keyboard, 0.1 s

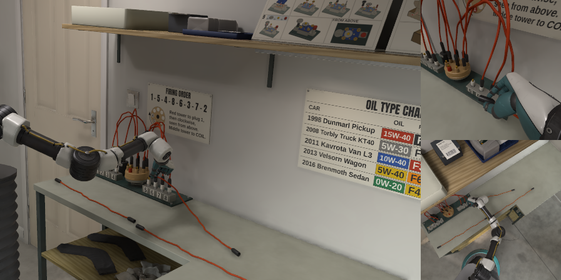R -196 661 1909, -38 88 28, 49 -7 87, 4, tips 16 33 124, 16 58 126, 7 45 63, -10 43 56, -22 41 51. Base. Camera 1595, 2 25 97, 100 -6 0

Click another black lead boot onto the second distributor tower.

> a11 r2 w8 q2 l4 x4
